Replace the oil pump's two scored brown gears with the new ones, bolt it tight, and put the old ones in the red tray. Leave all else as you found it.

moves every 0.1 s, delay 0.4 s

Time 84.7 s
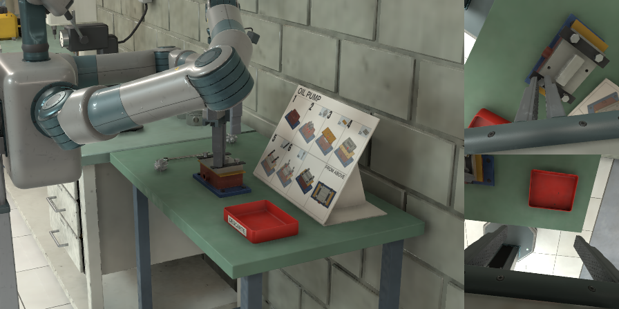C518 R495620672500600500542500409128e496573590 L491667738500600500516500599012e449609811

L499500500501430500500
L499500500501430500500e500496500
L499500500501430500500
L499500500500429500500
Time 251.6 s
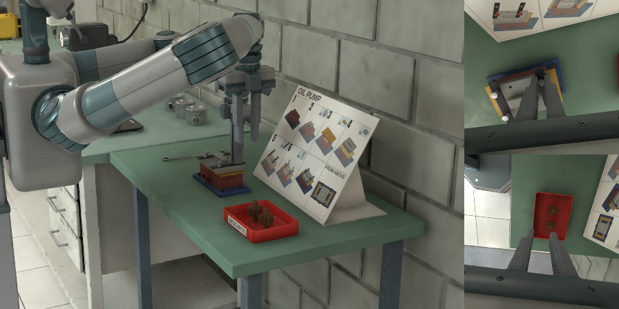C518 R509629672500600500591500542030e489561589 L503667744500600500502500400012e450598809

L499501499500570500500
L499501499499570500500e499504502
L499501499499571500500
L499501499499571500500
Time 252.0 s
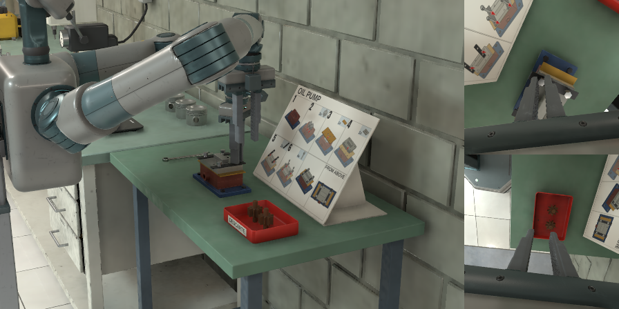C518 R509629672500600500591500542030e489561589 L503667744500600501435500424012e450600809

L499501499499571499500
L499501499499571499500e499504502
L499501499499571500500
L499501499500571500500
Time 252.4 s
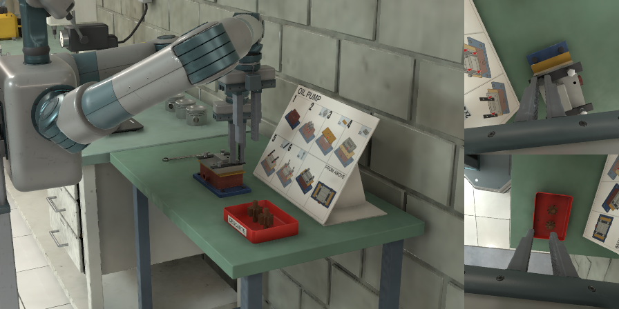C518 R510629672500600500591500542030e489561589 L503667744500600501400500507012e450601809

L498501499500571500500
L498501499500570500500e500502500
L498501499499570500500
L498501499499571500500
